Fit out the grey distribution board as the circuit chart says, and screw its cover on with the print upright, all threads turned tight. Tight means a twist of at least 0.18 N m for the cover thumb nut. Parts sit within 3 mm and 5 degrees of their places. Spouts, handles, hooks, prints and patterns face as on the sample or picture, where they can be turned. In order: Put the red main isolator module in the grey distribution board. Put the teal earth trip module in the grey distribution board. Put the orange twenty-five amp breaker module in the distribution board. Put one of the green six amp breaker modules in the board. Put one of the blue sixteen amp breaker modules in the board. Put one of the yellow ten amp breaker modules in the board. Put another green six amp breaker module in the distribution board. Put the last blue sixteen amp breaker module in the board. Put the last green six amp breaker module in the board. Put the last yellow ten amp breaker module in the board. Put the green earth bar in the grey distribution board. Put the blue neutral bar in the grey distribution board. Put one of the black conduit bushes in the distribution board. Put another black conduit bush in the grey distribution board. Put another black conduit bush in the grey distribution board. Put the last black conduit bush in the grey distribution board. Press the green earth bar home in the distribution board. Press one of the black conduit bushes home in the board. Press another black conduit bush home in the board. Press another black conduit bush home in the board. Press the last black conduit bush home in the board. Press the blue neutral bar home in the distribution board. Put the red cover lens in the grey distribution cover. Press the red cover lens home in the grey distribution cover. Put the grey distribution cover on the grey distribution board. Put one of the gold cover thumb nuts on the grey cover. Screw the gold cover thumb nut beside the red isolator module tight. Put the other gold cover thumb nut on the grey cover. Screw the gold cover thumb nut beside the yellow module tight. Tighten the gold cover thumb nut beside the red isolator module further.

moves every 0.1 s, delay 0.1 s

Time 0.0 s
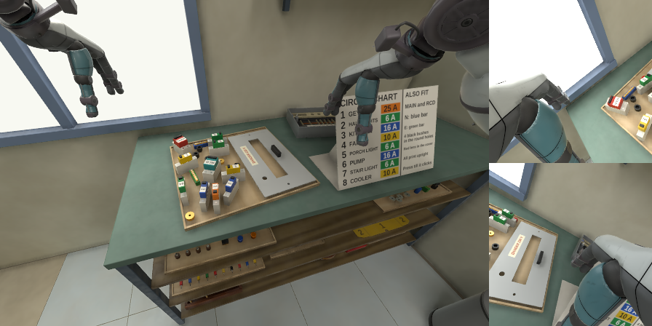C541 R564557348500600500489500599119t521486652i530630654m506630655e654564278 L416548366500600500511500401119t522514652i530370654m506370654e350550267 E492541

hold
E490492
E465473
E436450
E417435
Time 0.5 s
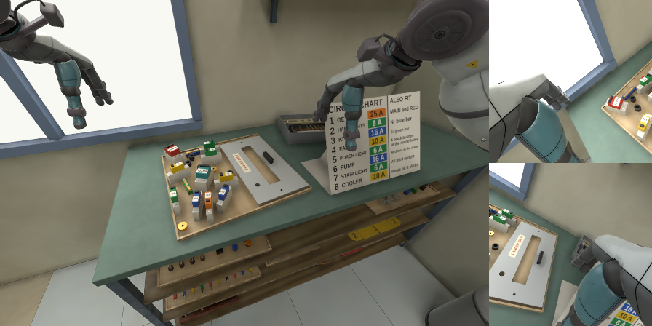C537 R554558352500600500481500598119t521486652i530630654m506630655e650565289 L405549359500600500518500402119t522514652i530370654m506370654e348552255 E488537

E419436
E442454
hold
hold
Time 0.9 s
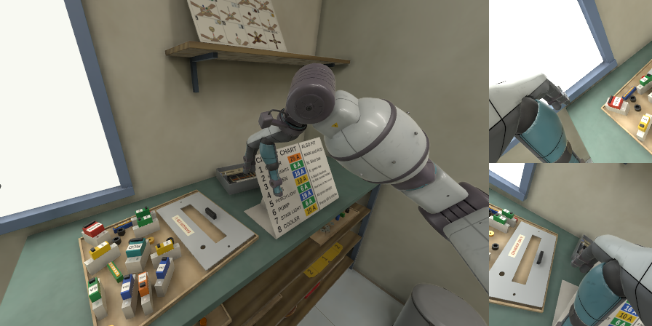C523 R513564361500600500452500588119t521486652i530630654m506630655e623571331 L369556322500600500548500412119t522514652i530370654m506370654e346558205 E470523

hold
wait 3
E499501
E486514
E458540
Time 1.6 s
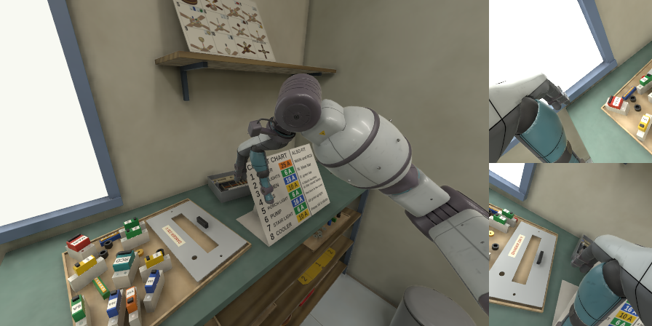C522 R509565362500600500450500586119t521486652i530630654m506630655e620572334 L366556318500600500550500413119t522514652i530370654m506370654e347558201 E469522

E424572
E397598
E387608
E396599
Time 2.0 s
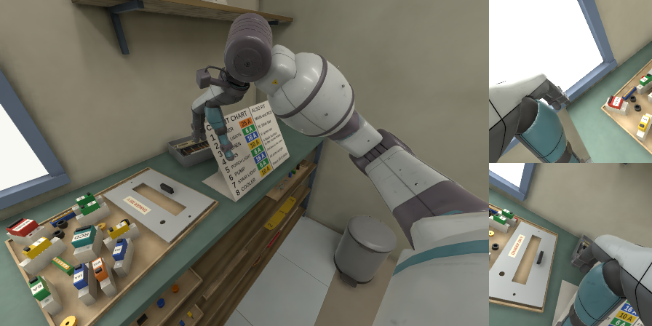C536 R474559360500600500429500570119t521486652i530630654m506630655e588566362 L347550282500600500571500429119t522514652i530370654m506370654e358552163 E454536

E424572
hold
hold
hold
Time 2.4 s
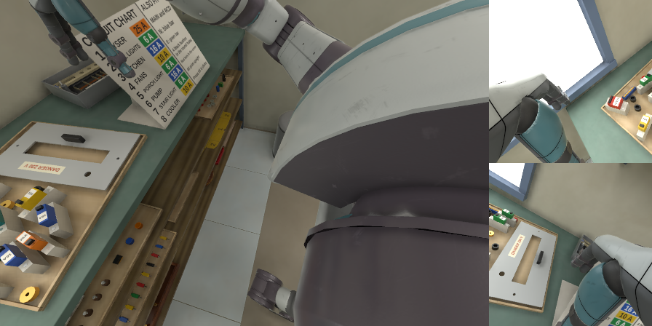C556 R427551344500600500408500540119t521486652i530630654m506630655e532558388 L337542225500600500592500460119t522514652i530370654m506370654e391544119 E432556

hold
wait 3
R500499500
R500497500e501495500 L500501500
R500494500e503491501
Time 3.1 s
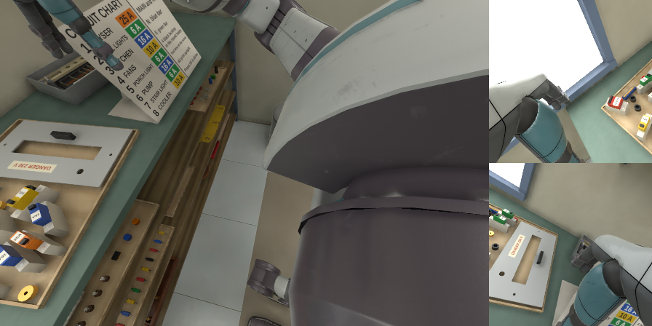C557 R424550343500600500407500538119t521486652i530630654m506630655e529557389 L337541222500600500592500462119t522514652i530370654m506370654e393544117 E431557

R500491500e503488501 Le503496498
R501489500e503487500 L500501500e503494497
R500486500e503484500 Le504492496
R500485500e503483500 Le505491496
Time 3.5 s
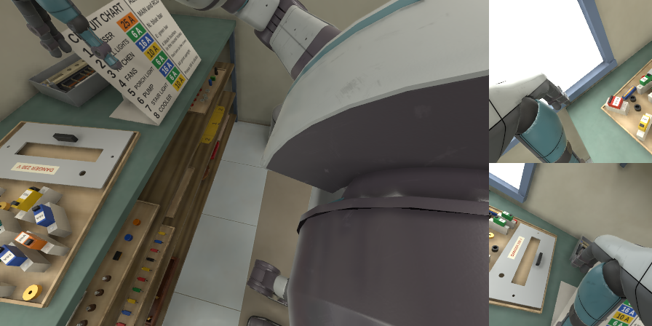C557 R424550343500600500407500538119t521486652i530630654m506630655e529556389 L336545222500600500592500462119t522514652i530370654m506370654e393545116 E431557

R500483500e503481500 L500502500e505490495
R500482500e503480500 Le506489495
R500480500e503478499 Le506488495
R500479500e503477499 Le506486495
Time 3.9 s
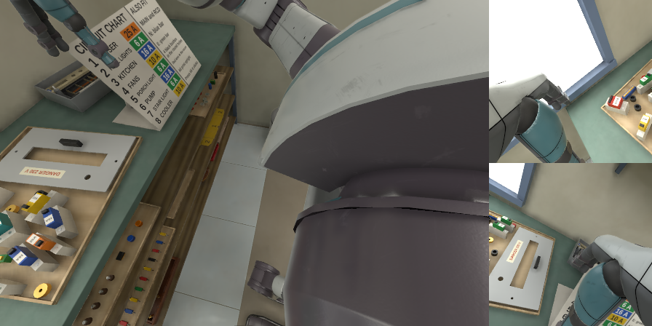C557 R422550344500600500407500538119t521486652i530630654m506630655e528555390 L335553223501600500592499462119t522514652i530370654m506370654e394548115 E431557

R501478500e503477499 Le506486495
R500478500e503477499 Le507486495
R500478500500500501500e503476499 Le507485495
R500479500e503477499 Le506486496
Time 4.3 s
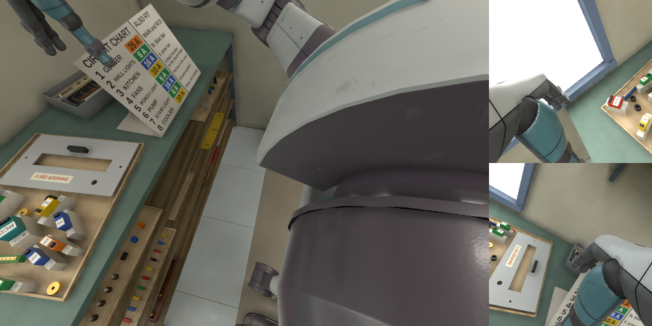C557 R420550345500600500407500538119t521486652i530630654m506630655e527555390 L332563224501600500592499462119t522514652i530370654m506370654e394552114 E431557

R500480500e502479499 Le506487496
R500482500e502479498 Le506486497
R500484500e504480498 Le506486497
R500486500e504481499 L500499500e506487497
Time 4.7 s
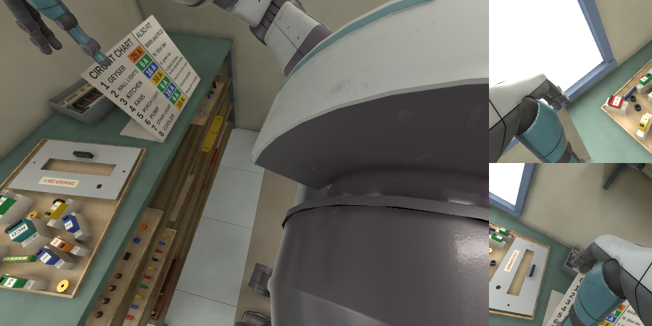C557 R417550346499600500407500538119t521486652i530630654m506630655e525554391 L330572225501600500592499462119t522514652i530370654m506370654e394555113 E431557

R500489500e503485499 Le505489498
R500491500e501488499 L500499500e504491499
R500493500e501491499 Le503493499
R499497500500500499500e501494500
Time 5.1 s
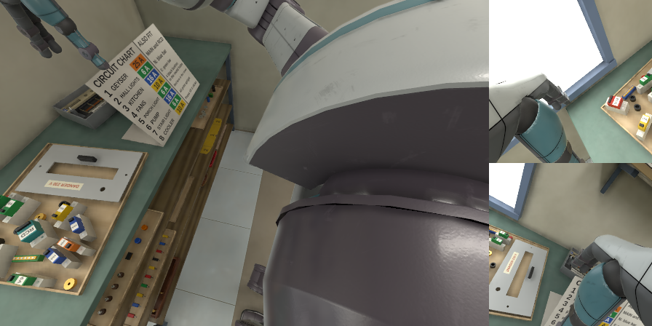C557 R415552347500600500407500538119t521486652i530630654m506630655e524555391 L328579226501600500592499462119t522514652i530370654m506370654e394557113 E431557

Re500497500
hold
hold
hold
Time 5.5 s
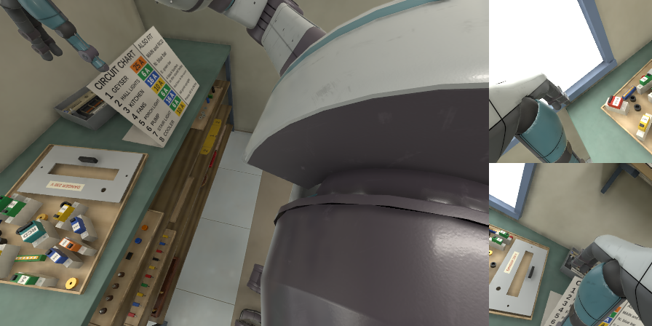C557 R414554347501600500407501538119t521486652i530630654m506630655e524555391 L327581226501600500592499462119t522514652i530370654m506370654e394558113 E431557

hold
R503498502
R506498506
R516498515500502500500
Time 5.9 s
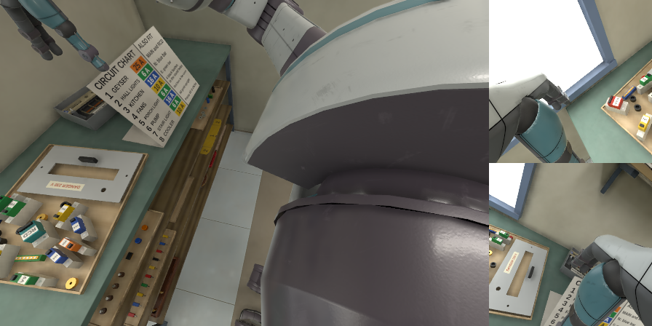C557 R414553348500600500407501538119t521486652i530630654m506630655e524555391 L327581226501600500592499462119t522514652i530370654m506370654e394558113 E431557

R526498525500503500500
R537498534500504500500
R544499540500505501500
R545499540500505501500
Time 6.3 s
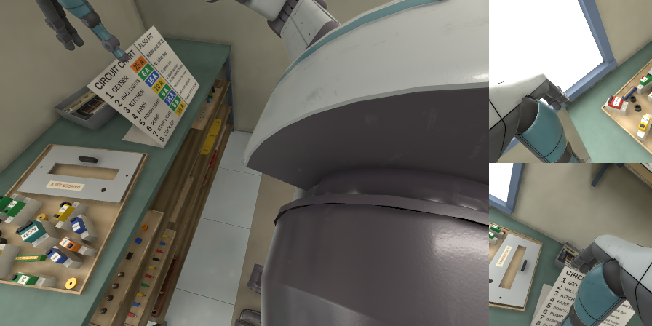C557 R425553357501600500409501541119t521486652i530630654m506630655e542550392 L327581226501600500592499462119t522514652i530370654m506370654e394558113 E431557

R542499537500505500500
R541499535500506500500
R543500536500508500500e567454474
R545499533500512500500e560460471
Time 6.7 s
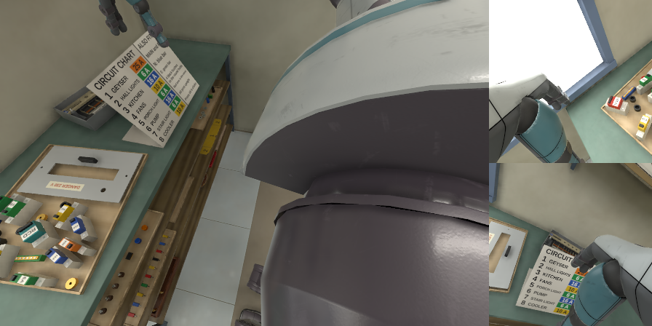C557 R444553374500600500413500549119t521486652i530630654m506630655e575531386 L327580226500600500592500462119t522514652i530370654m506370654e394558113 E431557

R545499522499520500500e550463471
R542501512499524500500e538469474
R536501513500520500500
R528501517501514500500
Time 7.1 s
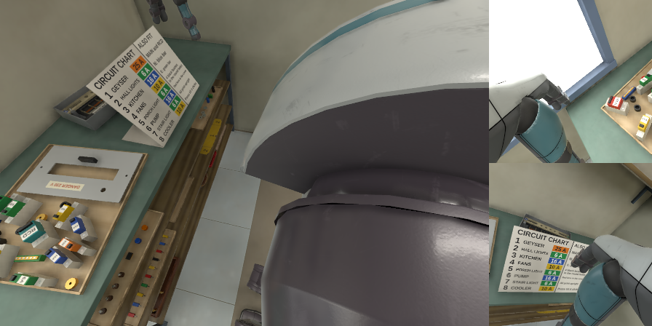C557 R463553384500600499429501570119t521486652i530630654m506630655e597515373 L327580226500600500592500462119t522514652i530370654m506370654e393557113 E431557

R517502514501507499500
R508502507500502499500
hold
R500500501
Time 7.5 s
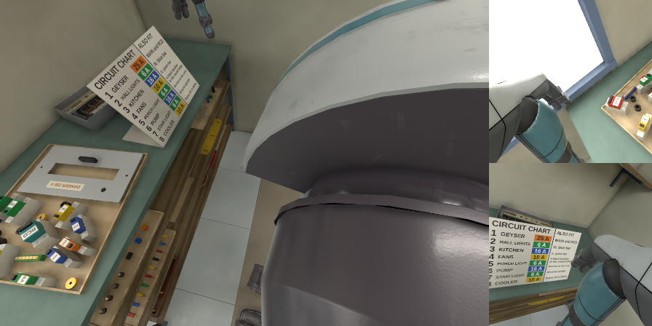C557 R472553389500600499438500579119t521486652i530630654m506630655e604510367 L327580226501600500592500462119t522514652i530370654m506370654e394558113 E431557

hold
hold
hold
B501498500
B502495501
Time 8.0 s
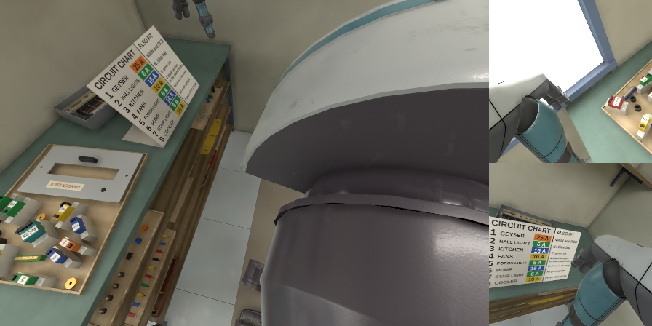C557 R472553389500600499438500579119t521486652i530630654m506630655e604510367 L327580226500600500592500462119t522514652i530370654m506370654e394557113 E431557

B504492502
B505490503
B506487503
B508484504
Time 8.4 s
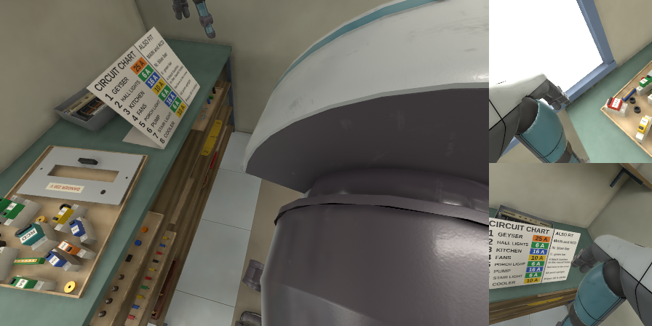C557 R472553389500600500438500579119t521486652i530630654m506630655e604510367 L327580226500600500592500462119t522514652i530370654m506370654e394557113 E431557

B509481504
B510479505
B511477505
B513475506
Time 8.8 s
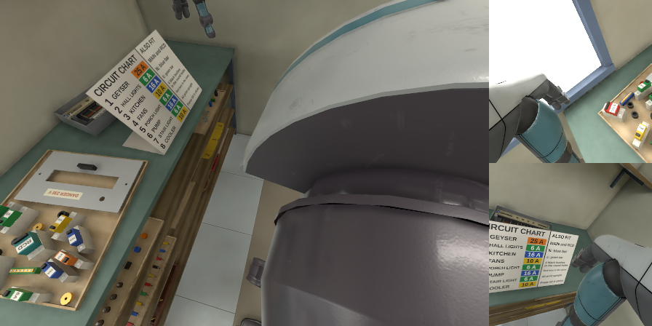C557 R472553389500600500438500579119t521486652i530630654m506630655e604510367 L327580226500600500592500462119t522514652i530370654m506370654e394558114 E431557

R500500500 B514472507
B515470507
B515469507
B516467508
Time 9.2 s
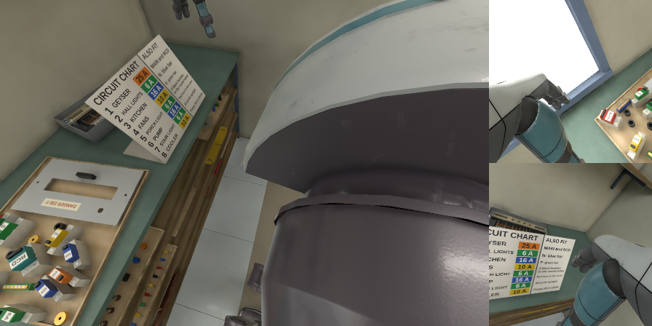C557 R472553389500600500438500579119t521486652i530630654m506630655e605510367 L327580226500600500592500462119t522514652i530370654m506370654e394557114 E431557

B517465509
B518464509
B518463508
B518462508
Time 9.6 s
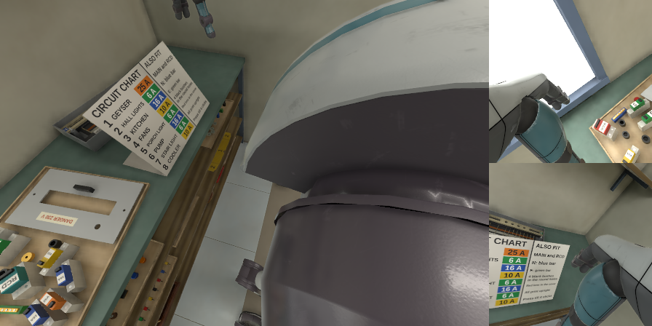C557 R472553389500600500438500579119t521486652i530630654m506630655e604510367 L327580226500600500592500462119t522514652i530370654m506370654e393557113 E431557

B519461509
B519461510
B520461510
B520461509
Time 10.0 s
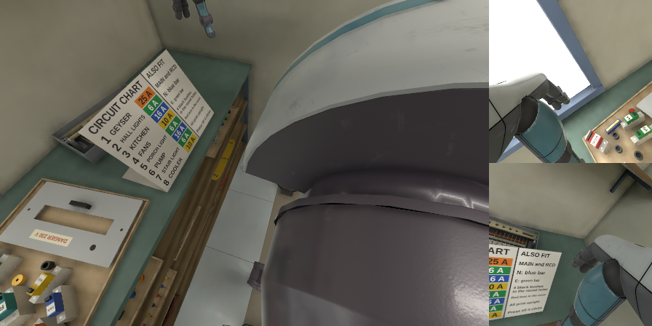C557 R472553389500600500438500579119t521486652i530630654m506630655e604510367 L327580226500600500592500462119t522514652i530370654m506370654e393557113 E431557

B519460509
B519460509
B519461509
B519462509
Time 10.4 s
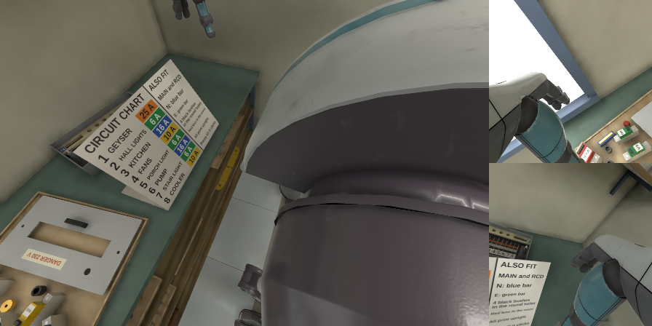C557 R472553389500600500438500579119t521486652i530630654m506630655e605510367 L327580226501600500592500462119t522514652i530370654m506370654e394557113 E431557

B518463509
B517465509
B517466508
B516467508
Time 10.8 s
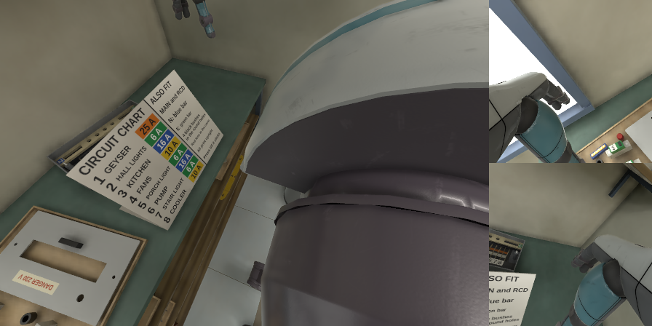C557 R472553389500600499438501579119t521486652i530630654m506630655e605510366 L327580226501600500592500462119t522514652i530370654m506370654e394557113 E431557

B515469507
B515471507
B514472506
B512474506
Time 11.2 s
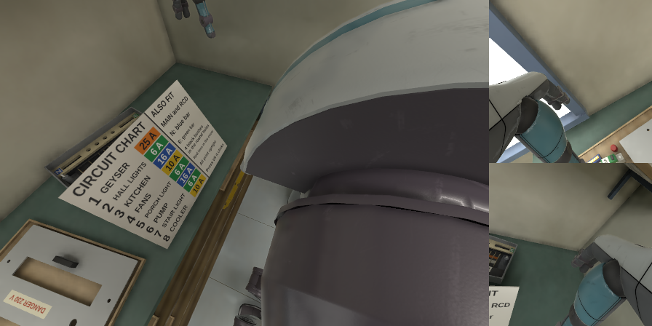C557 R472553389500600499438500579119t521486652i530630654m506630655e604510366 L327580226500600500592500462119t522514652i530370654m506370654e393557113 E431557

B511477506
B510480505
B509482504
B507484503
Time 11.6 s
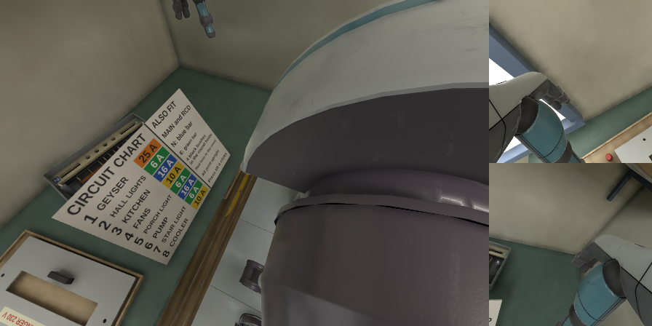C557 R472553389500600499438501579119t521486652i530630654m506630655e604510366 L327580226500600500592500462119t522514652i530370654m506370654e394557113 E431557

B506487503
B505490503
B504493502
B502496501
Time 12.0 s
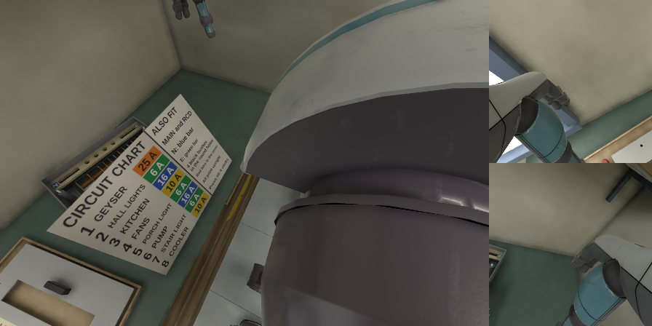C557 R472553389500600499438501579119t521486652i530630654m506630655e604510366 L327580226500600500592500462119t522514652i530370654m506370654e394557113 E431557

hold
hold
hold
hold
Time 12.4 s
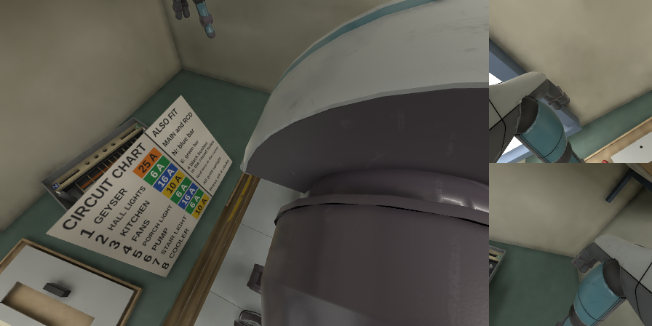C557 R472553389500600499438500579119t521486652i530630654m506630655e605510367 L327580226501600500592500462119t522514652i530370654m506370654e394557113 E431557

hold
hold
hold
L500501499499501500500
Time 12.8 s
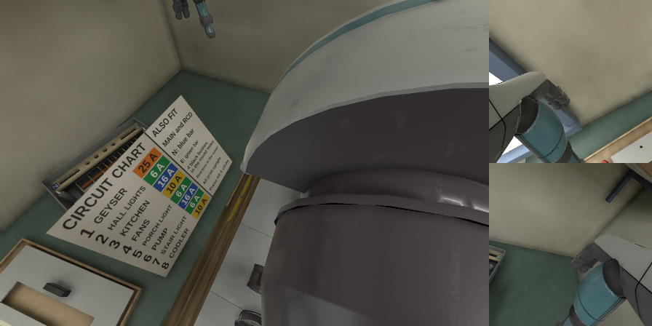C557 R472553389500600499438500579119t521486652i530630654m506630655e605510366 L327580226500600500592500462119t522514652i530370654m506370654e394557113 E431557

L501502498498502499500
L501504497497503499500
L501505496496505499500
L502507494495506498500
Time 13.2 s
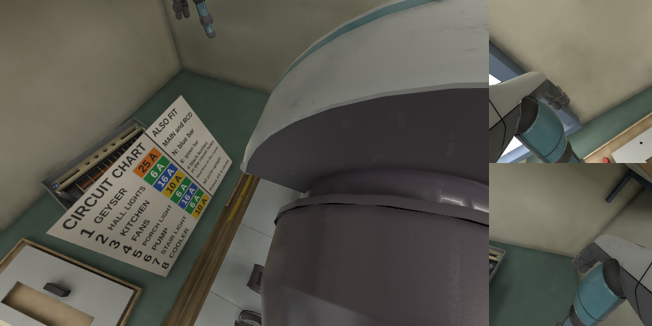C557 R472553389500600499438500579119t521486652i530630654m506630655e604510367 L327581225501600497591498460119t522514652i530370654m506370654e394557113 E431557

L502507493494507497500
L503508491494509497500
L503509490493510497500
L503511489492511496500e500495498
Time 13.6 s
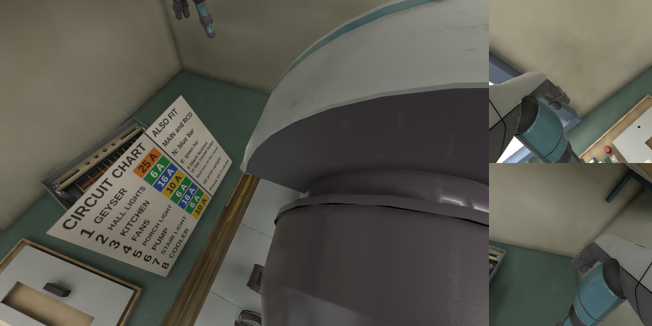C557 R472553389500600499438500579119t521486652i530630654m506630655e605510367 L328584222504599489586491450119t522514652i530370654m506370654e394557113 E431557

L503511488491513495500e500494498
L504510487491515495500e501495497
L504511486491516495500e500495499
L504512484491517494500e500496499
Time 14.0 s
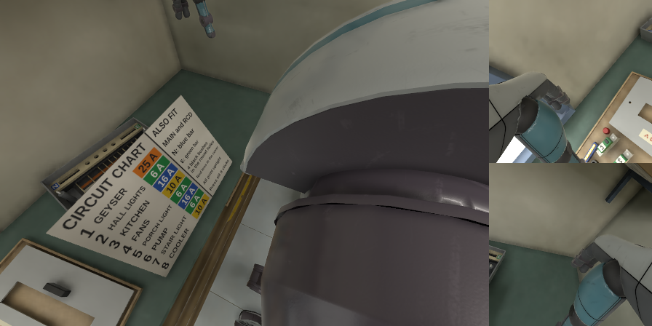C557 R472553389500600500438500579119t521486652i530630654m506630655e605510366 L330589216506597475574479436119t522514652i530370654m506370654e394555112 E431557

L504510484492518493500e500495498
L504510483493519493500e501495497
L504510483493520493500e501495498
L504509482493521493500e501495498
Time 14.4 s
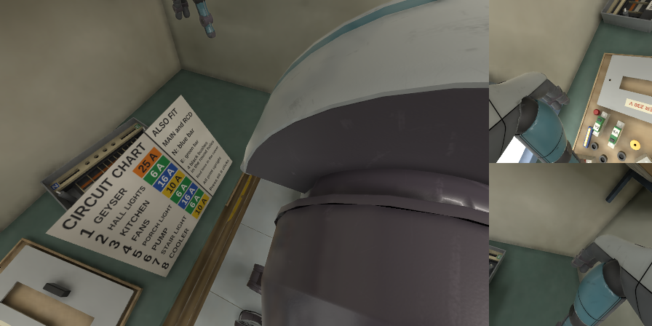C557 R472553389500600499438500579119t521486652i530630654m506630655e605510366 L332593208506592462551464422119t522514652i530370654m506370654e394553111 E431557

L504509482494522492500e500496499
L503509482496523492500e501495497
L502508482497524492500e501493497
L502507481498524492500e501493497
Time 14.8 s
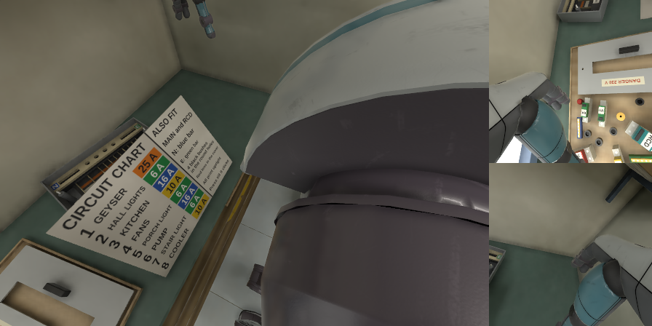C557 R472553389500600499438500579119t521486652i530630654m506630655e604510366 L333597200501588453519453413119t522514652i530370654m506370654e395551110 E431557

L502507482499524492500e501495498
L502507484501525492500e501495498
L501506485503525492500e501495498
L501505485504524492500e501494497
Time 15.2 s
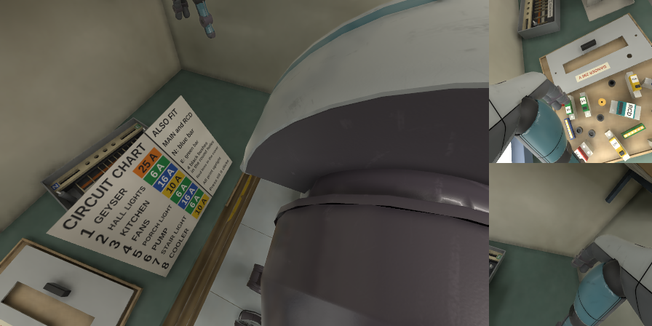C557 R472553389500600500438500579119t521486652i530630654m506630655e604510367 L333601192493588453480453414119t522514652i530370654m506370654e395548109 E431557

L500504486505524492500e501494498
L500505486506523493500e501495498
L500504488507522494500e501495498
L500505489508522494500e501496498
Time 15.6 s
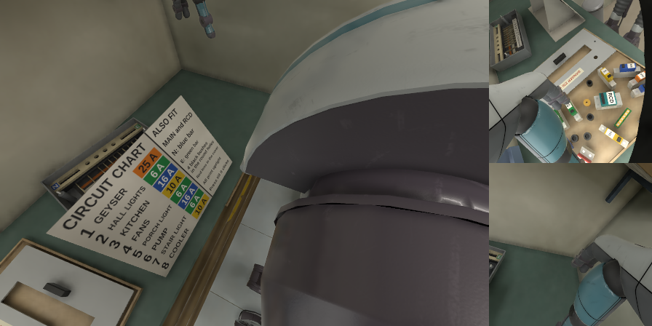C557 R472553389500600500438500579119t521486652i530630654m506630655e605510367 L333603186487592464446463424119t522514652i530370654m506370654e396546107 E431557

L500503491510522495500e501495498
L500502492511520495500e502496497
L500501492511519496500e501496498
L500502493511518497500e501496498
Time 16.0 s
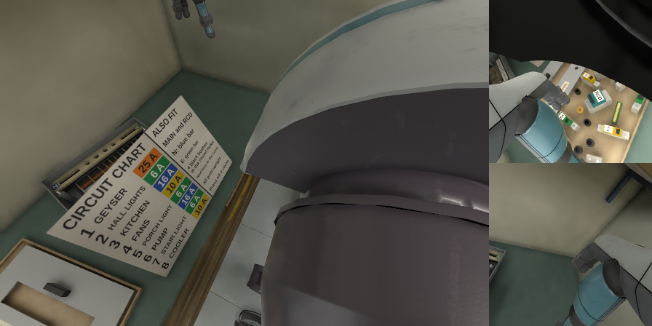C557 R472553389500600499438500579119t521486652i530630654m506630655e604510367 L333604183486598483421479442119t522514652i530370654m506370654e397544106 E431557

L499500494512517497500e501495498
L500501495512516497500e500496499
L499500496511514498500e502497498
L499499496511513499500e502497498
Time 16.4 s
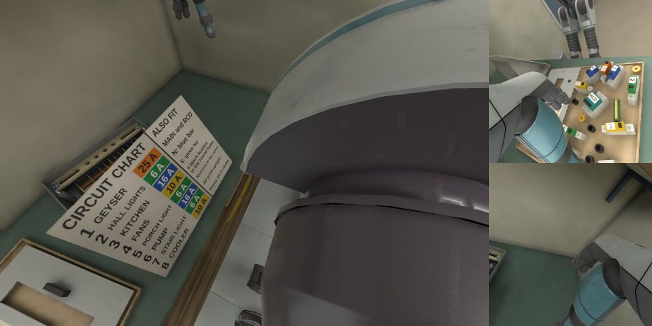C557 R472553389500600499438500579119t521486652i530630654m506630655e604510367 L333605181489599504408492462119t522514652i530370654m506370654e397542105 E431557

L500498496511512500500e502497497
L500499497511511500500e502497497
L500498498510509500500
L499498499509508500500e501498499
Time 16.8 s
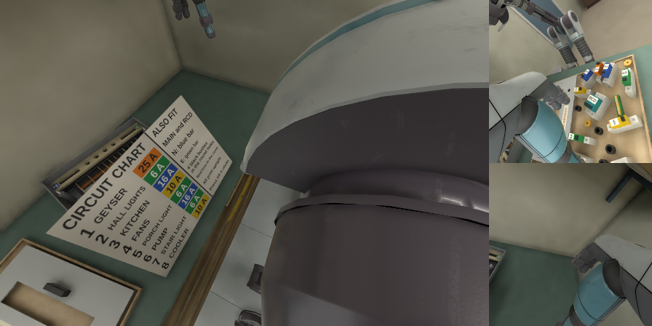C557 R472553389500600499438500579119t521486652i530630654m506630655e604510367 L333604180493597523402498479119t522514652i530370654m506370654e398541104 E431557

L500499499508507500500
L500498499507506500500
L500499499505505500500e501497499
L500499499504504500500
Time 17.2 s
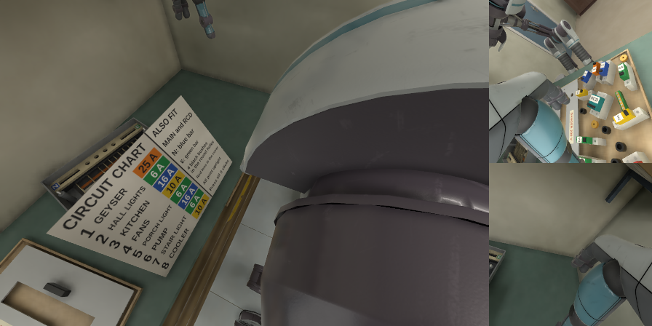C557 R472554389500600499438500579119t521486652i530630654m506630655e604510367 L333603180496593535401500489119t522514652i530370654m506370654e399541103 E431557

L499499500503502500500
L500499500502501500500
hold
L500500500
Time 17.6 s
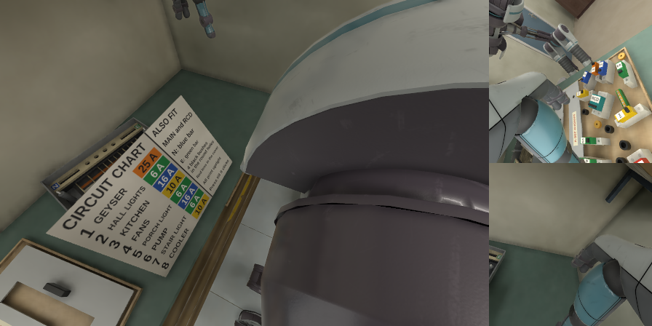C557 R472553389500600499438500579119t521486652i530630654m506630655e604510367 L333603180498592540400500493119t522514652i530370654m506370654e399540103 E431557

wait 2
E501500
E510499
E532497
E563495
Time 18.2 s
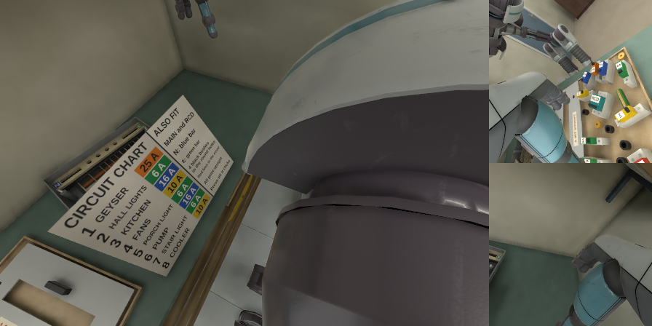C557 R476553389500600499440500580119t521486652i530630654m506630655e607510364 L332603184498592540400500496119t522514652i530370654m506370654e396540105 E432557

E596492
E623490
E642489
E650489
